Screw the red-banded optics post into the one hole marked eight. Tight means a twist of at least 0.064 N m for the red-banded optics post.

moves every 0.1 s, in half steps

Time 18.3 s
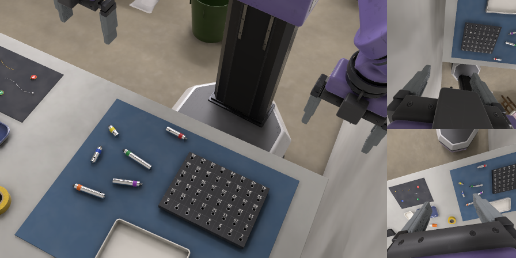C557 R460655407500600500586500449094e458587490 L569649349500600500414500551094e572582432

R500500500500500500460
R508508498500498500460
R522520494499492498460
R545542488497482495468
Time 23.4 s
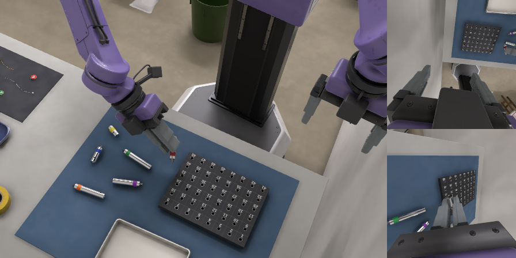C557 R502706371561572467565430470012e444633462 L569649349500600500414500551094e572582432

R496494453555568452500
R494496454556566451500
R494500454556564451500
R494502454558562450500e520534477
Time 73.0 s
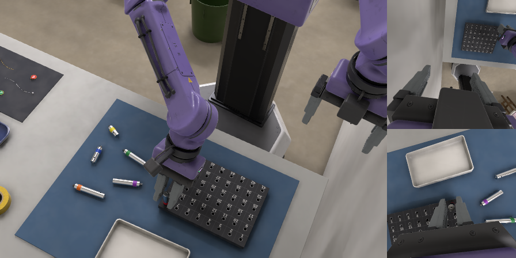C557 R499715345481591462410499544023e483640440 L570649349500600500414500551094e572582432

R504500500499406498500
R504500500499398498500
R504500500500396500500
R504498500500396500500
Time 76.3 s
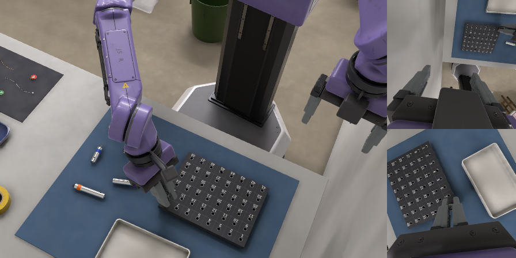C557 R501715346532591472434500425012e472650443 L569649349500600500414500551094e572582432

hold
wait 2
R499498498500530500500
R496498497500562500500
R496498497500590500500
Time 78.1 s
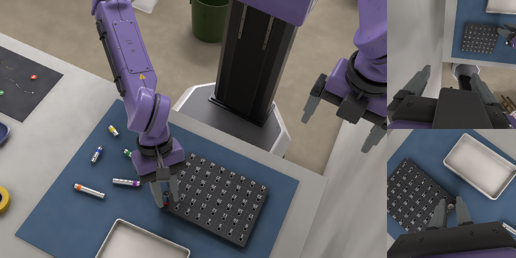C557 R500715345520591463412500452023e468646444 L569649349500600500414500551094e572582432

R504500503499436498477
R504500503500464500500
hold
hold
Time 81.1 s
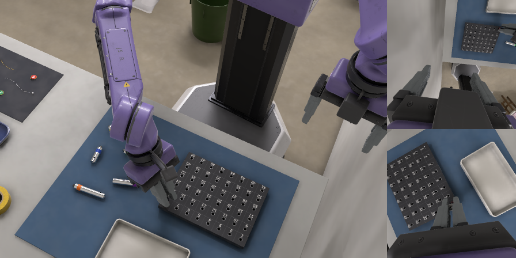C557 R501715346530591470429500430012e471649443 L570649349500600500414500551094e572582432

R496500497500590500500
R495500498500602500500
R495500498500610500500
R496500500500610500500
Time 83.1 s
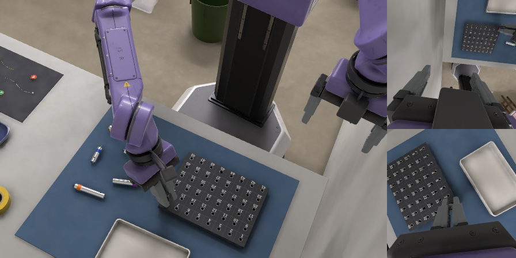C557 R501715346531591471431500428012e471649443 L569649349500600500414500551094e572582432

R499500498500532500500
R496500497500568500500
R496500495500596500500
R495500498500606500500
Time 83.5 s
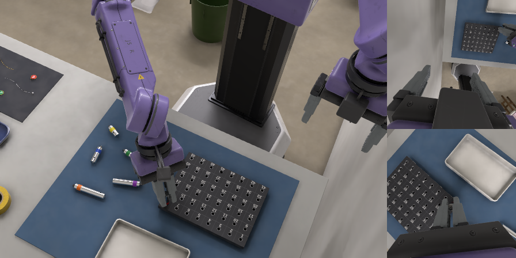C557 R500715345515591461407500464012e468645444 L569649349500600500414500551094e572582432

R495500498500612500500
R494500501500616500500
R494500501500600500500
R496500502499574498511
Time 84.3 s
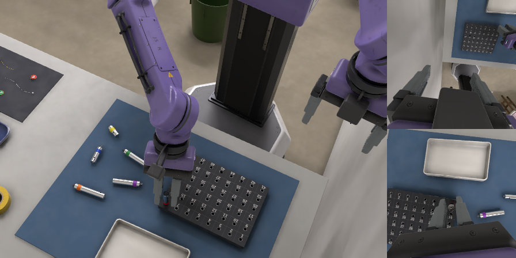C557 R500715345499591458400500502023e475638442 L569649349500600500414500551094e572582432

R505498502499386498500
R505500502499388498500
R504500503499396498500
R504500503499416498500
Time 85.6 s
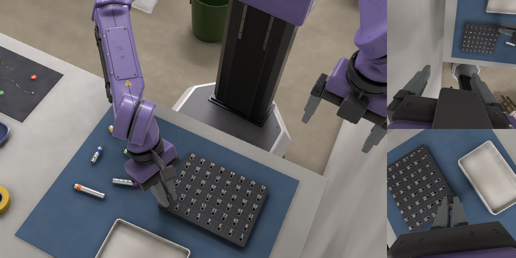C557 R501715346527591468423500436012e469648444 L569649349500600500414500551094e572582432

R495500498500604500500
R495500498500610500500
R495500498502614499500
R496500500500598500500
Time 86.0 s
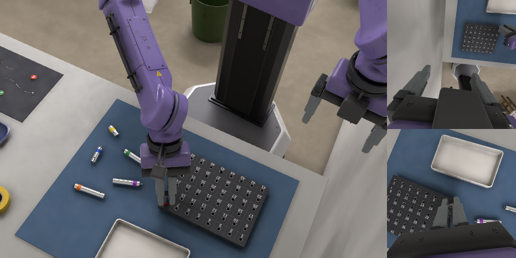C557 R500715345500591458400500499012e472639443 L570649349500600500414500551094e572582432

R496500502500572500511
R498500501499518498500
R503500501501464497500
R504500500502418499500
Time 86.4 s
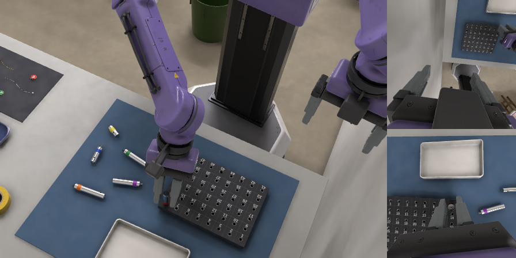C557 R500715345492591459402500518023e475638442 L570650349500600500414500551094e572582432

R504500500500396500500
R504500500499388498500
R504500503499390498500
R504500503499404498500
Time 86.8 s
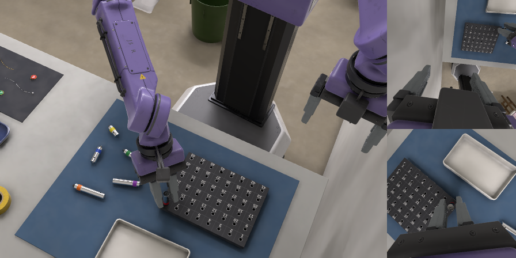C557 R500715345520591464412500452023e468645444 L569649349500600500414500551094e572582432

R504500503499426498477
R504500503499454498500
R503500501
hold
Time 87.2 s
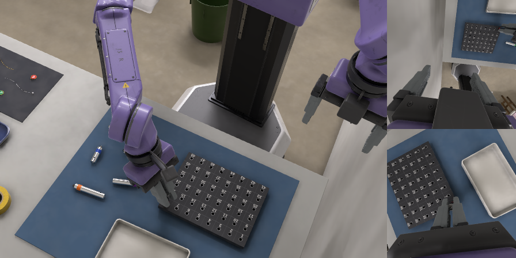C557 R501715346532591473434500425012e472650443 L570649349500600500414500551094e572582432

hold
hold
hold
R499500498500532500500
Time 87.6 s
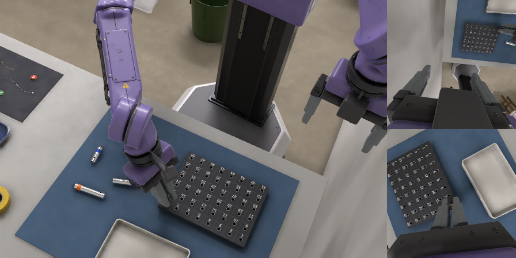C557 R501715346532591472434500425012e473650443 L569649349500600500414500551094e572582432

R496500497500566500500
R496500495500594500500e477450508
R495500498500604500500
R495500498500612500500
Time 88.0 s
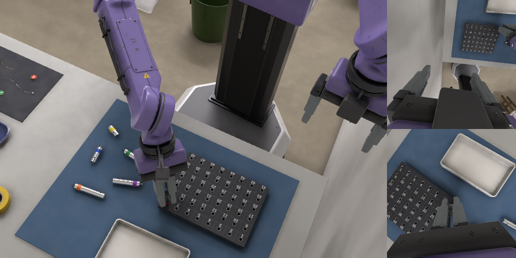C557 R500715345510591459403499475012e469642444 L570649349500600500414500551094e572582432

R494500501500616500500
R494500501499600498500
R496500502499574498511
R500500500500518500500
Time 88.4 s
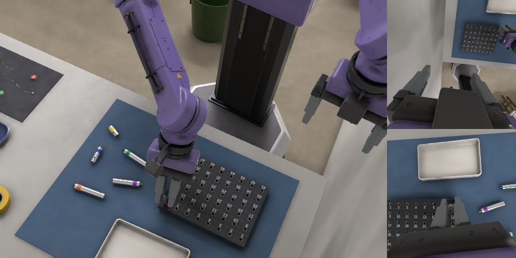C557 R499715345487590459405500531023e478637442 L570649349500600500414500551094e572582432

R503500501502460499500
R503500501502416499500
R504500500499394498500
R504498500499388498500
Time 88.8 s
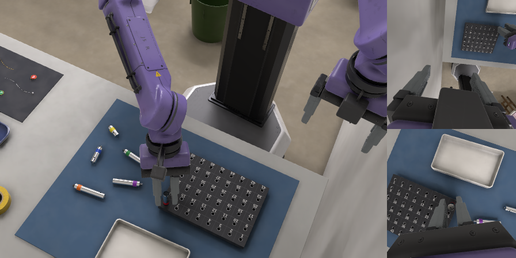C557 R500715345508591459402500479023e471640443 L569649349500600500414500551094e572582432

R505500502499388498500
R504500503499400498500
R504500503499420498500
R504500503499446498477
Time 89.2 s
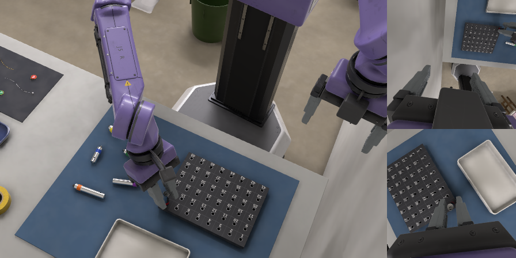C557 R501715346531591471431500428023e470648443 L569649349500600500414500551094e572582432

hold
R503500501500490500500
hold
hold
hold
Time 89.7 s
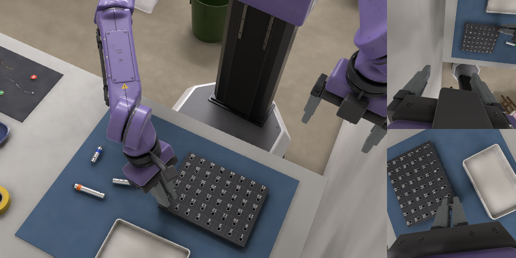C557 R501715346533591473436500423012e473650442 L569649349500600500414500551094e572582432

R499500498500534500500
R498500496500570500500
R496500495500598500500
R495500498500606500500
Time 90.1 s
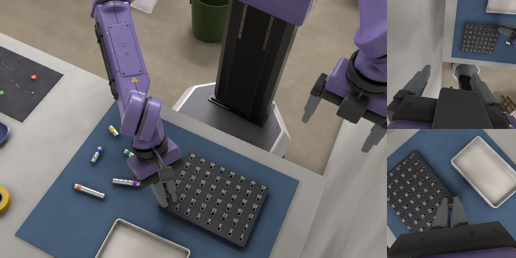C557 R501715345521591463413500450012e468645444 L569649349500600500414500551094e572582432

R495500498500614500500
R494500501502620499500e559454485
R494500501499606498500
R496500502500580500511
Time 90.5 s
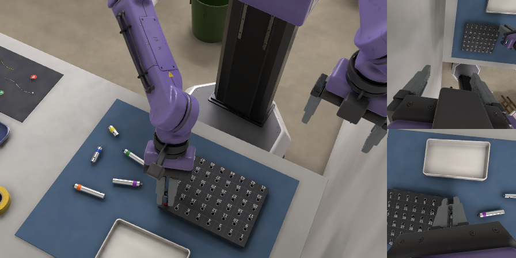C557 R499715345491591459402500520012e476637442 L570649349500600500414500551094e572582432

R500500500500524500500
R502500499502462499500
R503500501501416497500
R503500501499394498500
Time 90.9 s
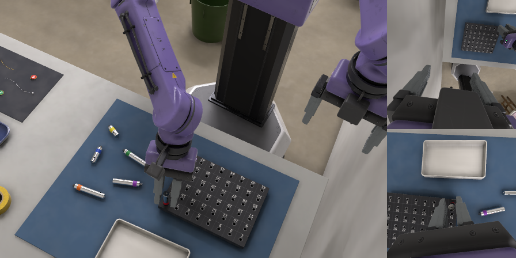C557 R500716345496591459400500510023e475638442 L570650349500600500414500551094e572582432

R504498500499388498500
R505498502499390498500
R505498502499394498500
R504500503499410498500
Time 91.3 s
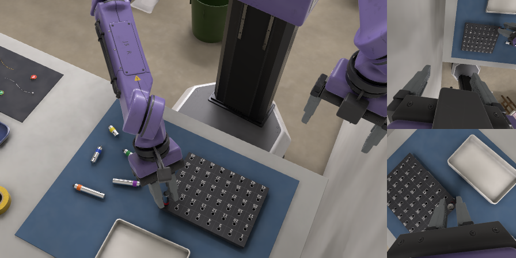C557 R500715345524591466418500443023e469646444 L569649349500600500414500551094e572582432

R504500503499430498477
R504500503497460499500
R500500500498482501500
hold
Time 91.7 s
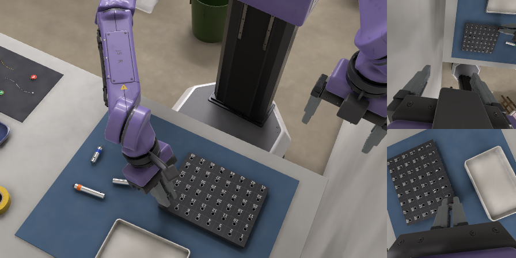C557 R501715346534591475440500420012e474651442 L569649349500600500414500551094e572582432

hold
hold
R498500496500536500500
R498500496500572500500
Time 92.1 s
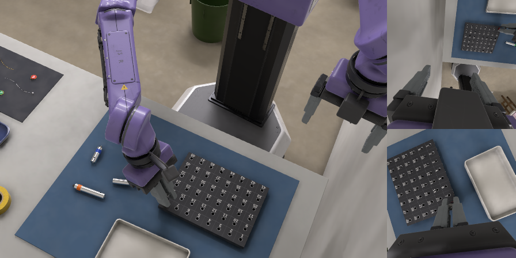C557 R501715346532591473436500423012e473650442 L570649349500600500414500551094e572582432

R496500495500600500500
R496500495500606500500
R495500498500614500500e522444496
R493500499499620498500
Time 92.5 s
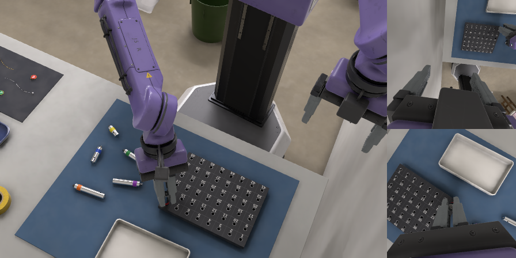C557 R500715345508591459402499479012e470641444 L570649349500600500414500551094e572582432

R494500501499612498500
R496500502500588500500
R498500501500538500511
R503500501502474499500
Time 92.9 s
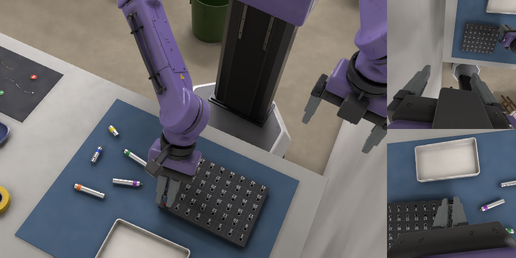C557 R499715345485591460406499534017e480637441 L570649349500600500414500551094e572582432

R504500500502424499500
R504500500501398497500
R503500501499388498500
R505500502499388498500
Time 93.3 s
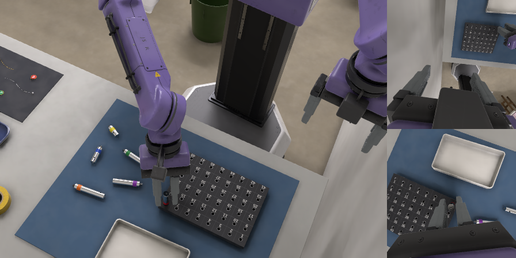C557 R500715345509591459402500478023e470641444 L569649349500600500414500551094e572582432

R505500502499390498500
R505500502499406498500
R504500503499426498477
R504498503499454498500
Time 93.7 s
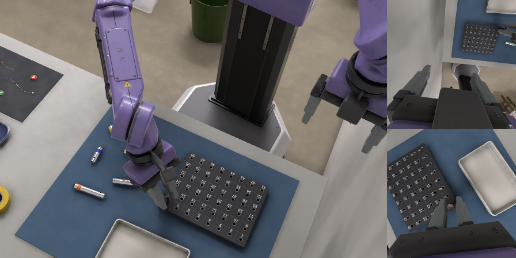C557 R501715346531591472433500426013e473650443 L569649349500600500414500551094e572582432

R501498502
hold
hold
hold
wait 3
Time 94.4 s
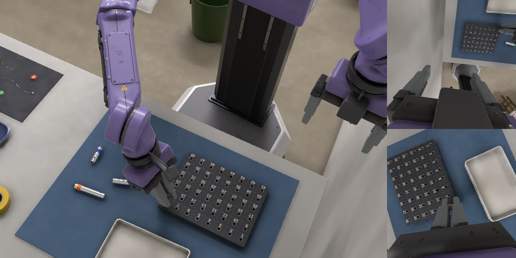C557 R501715346534591475440500420012e475651442 L569649349500600500414500551094e572582432

R497498499
hold
hold
hold
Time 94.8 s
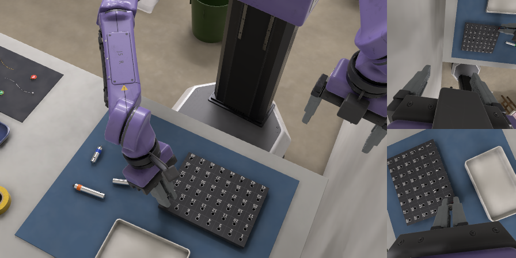C557 R501715346534591475440500420012e475651442 L570649349500600500414500551094e572582432

R496498497500534500500
R496498495500572500500
R494498496500600500500e458444513 Le501500502
R494498496500610500500
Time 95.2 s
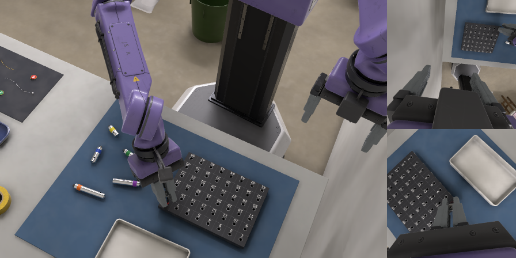C557 R500715345519591463411500454012e469646444 L569649349500600500414500551094e572582432

R494498496500616500500
R493498499500622500500
R494498501500612500500
R495498503500590500500
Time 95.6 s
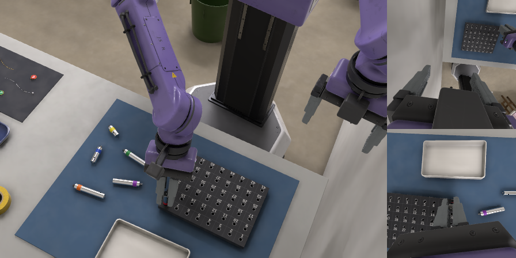C557 R499715345489591460403500525012e477637442 L570649349500600500414500551094e572582432

R498498501499538498511
R500498500499474498500
R503500501500422500500
R503500501500396500500
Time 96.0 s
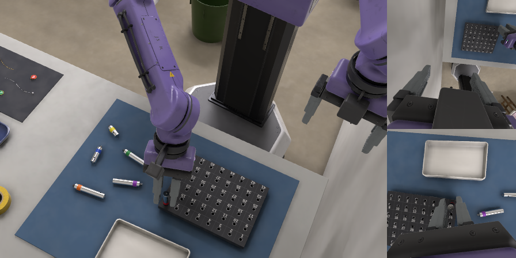C557 R499715345497591458400500506023e476637442 L569649349500600500414500551094e572582432

R505500502499388498500
R505500502499386498500
R505500502499390498500
R505502502499406498500
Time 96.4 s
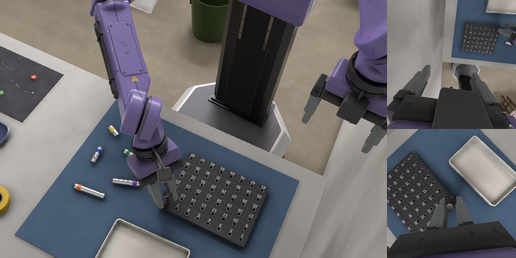C557 R500715345525591467420500439023e469645444 L569649349500600500414500551094e572582432

R505500502499426498477
R504500503499452498500
hold
hold
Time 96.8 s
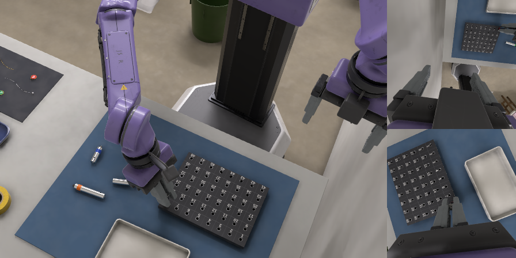C557 R501715346534591475440501420012e475651442 L570649349500600500414500551094e572582432

hold
hold
hold
R496500497500528500500
R496500497500556500500
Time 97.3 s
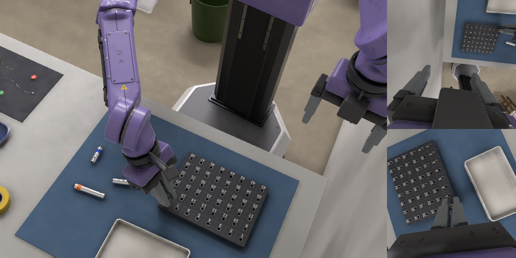C557 R501715346533591474437500422012e474650442 L570649349500600500414500551094e572582432

R496500495500584500500
R494500496500596500500
R494500496500602500500e507444501
R495500498500604500500
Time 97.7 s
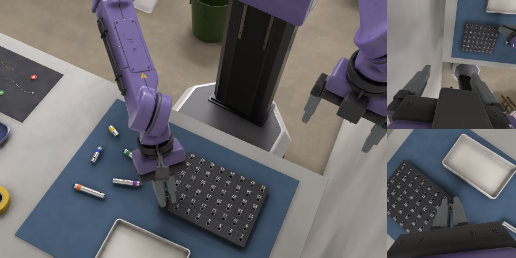C557 R500715345513591460405500470012e469642444 L570649349500600500414500551094e572582432

R493500499500604500500
R494500501500602500500
R494500501500582500500
R496500502500554500511
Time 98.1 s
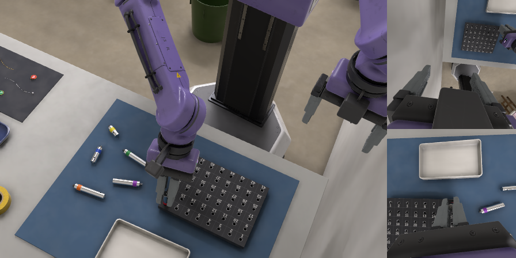C557 R499715345486591460405500531012e480637441 L570649349500600500414500551094e572582432

R500500500500504500500
R502500499500458500500
R503500501501422497500
R503500501501406497500
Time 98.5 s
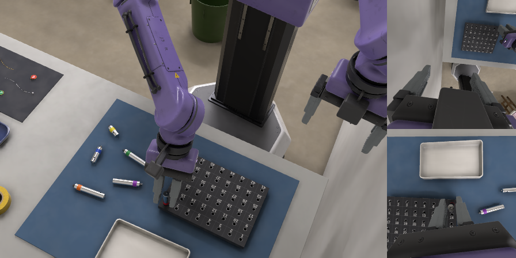C557 R499715345493591459401499516023e476637442 L569649349500600500414500551094e572582432

R504500500499398498500
R506500499499396498500
R504500500499396498500
R504500503499400498500
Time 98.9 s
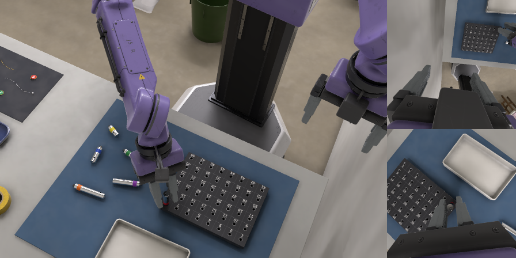C557 R500715345520591464412500452023e469645444 L569649349500600500414500551094e572582432

R504500505497418499500
R504500503497442499477
R503500501500468500500
hold
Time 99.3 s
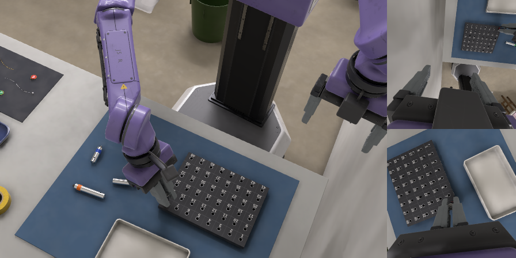C557 R501715346534591475439500421012e475651442 L570649349500600500414500551094e572582432

R499498498
hold
hold
hold
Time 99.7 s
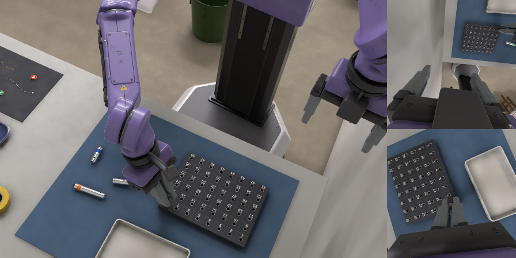C557 R501715346534591475440500420012e475651442 L569649349500600500414500551094e572582432

R498498496500528500500
R497498495500558500500
R496498495500584500500
R494498496500598500500e481444507
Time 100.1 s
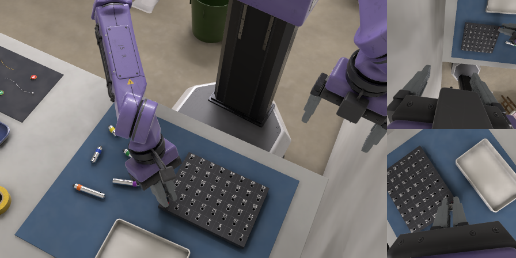C557 R501715346525591466419500441012e469647444 L569649349500600500414500551094e572582432

R494500496500604500500
R495500498500604500500
R493500499500604500500
R494500501500602500500
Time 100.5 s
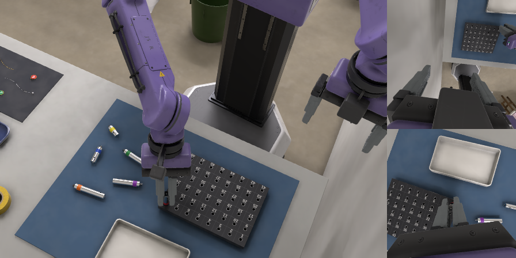C557 R500715345498591458400500503012e474638443 L570649349500600500414500551094e572582432

R495500503500584500500
R496498502500556500511
R500500500500504500500
R502500499500458500500
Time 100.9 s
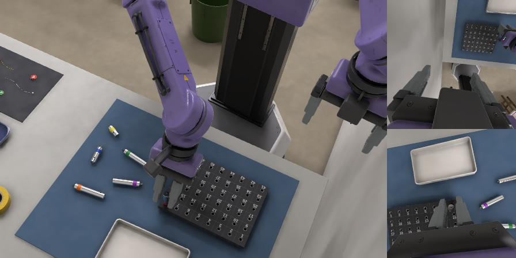C557 R499715345483591462408499539023e482637441 L570650349500600500414500551094e572582432

R503500501499422498500
R504500503499404498500
R504500500499396498500
R506500499499394498500
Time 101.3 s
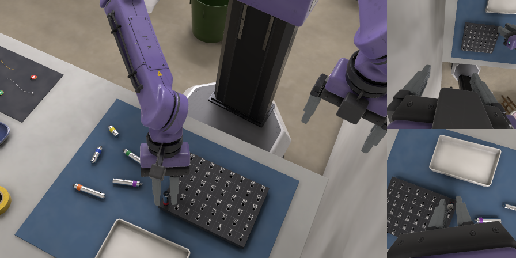C557 R500715345506591459401500484023e471640444 L569649349500600500414500551094e572582432

R504500500500396500500
R504500503499400498500
R504500505499418498500
R504500503499440498477
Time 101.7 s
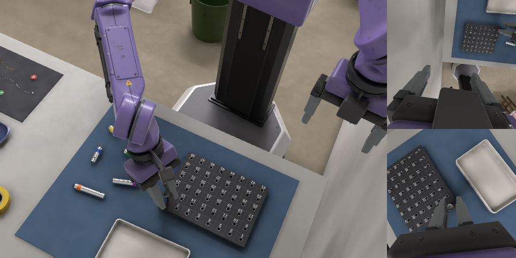C557 R500715345530591471429500429023e471649443 L569649349500600500414500551094e572582432

R503500501500468500500
R500500500498486501500
hold
hold
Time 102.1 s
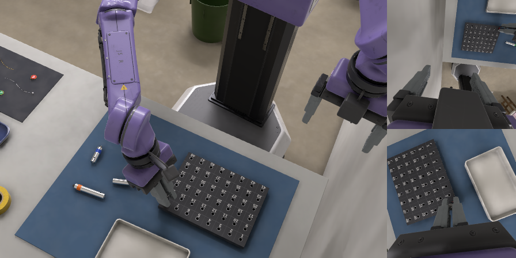C557 R501715346534591475441500420012e475651442 L570649349500600500414500551094e572582432

hold
hold
R498500496500528500500
R496500497500558500500
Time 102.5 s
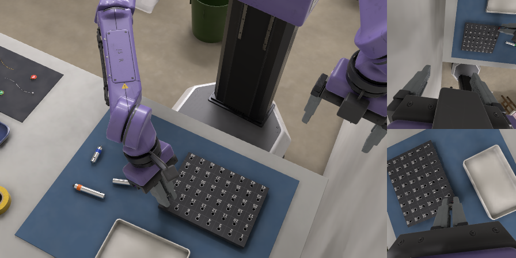C557 R501715346531591472433500426012e474650442 L570649349500600500414500551094e572582432

R496500495500584500500
R494500496500594500500e483446506
R494500496500600500500
R495500498500602500500
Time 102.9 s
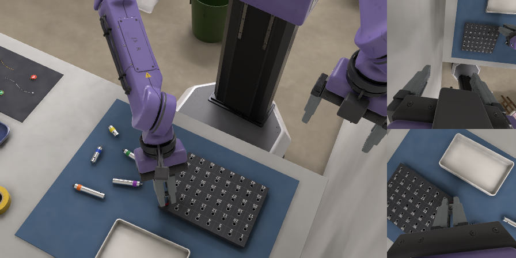C557 R500715345509591459403499477012e469641444 L570649349500600500414500551094e572581432

R495500498499604498500
R494500501499600498500
R494500501500582500500
R496500502500554500511
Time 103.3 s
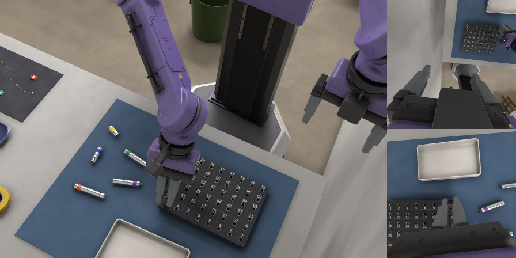C557 R499715345485591460406500534013e479636441 L570649349500600500414500551094e572581432

R500500500500506500500
R502500499500458500500
R504500500502422499500
R503498501501406497500
